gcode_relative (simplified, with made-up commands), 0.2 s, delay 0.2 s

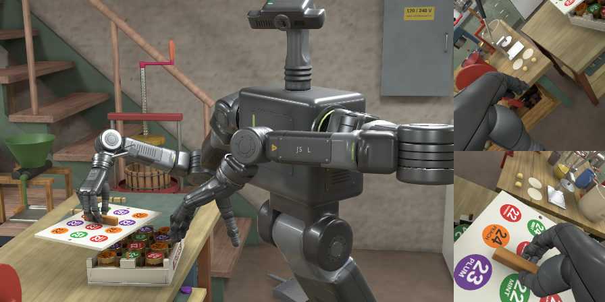R 314 -473 153, -6 10 -99, 87 49 0, 11, tips 15 34 124, 24 60 125, 7 60 125, -10 42 56, -22 42 51. L 346 147 292, 0 0 -100, -57 82 0, 96, tips 15 12 123, 21 -106 124, 4 -106 125, -13 -107 122, -28 -104 102. Base. Camera 958 1129 740, -54 -81 -23, -83 56 -2

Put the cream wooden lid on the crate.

T1 G91 G1 X-32.8 Y16.0 Z-3.9 A0.0 B0.0 C6.9 S0.0
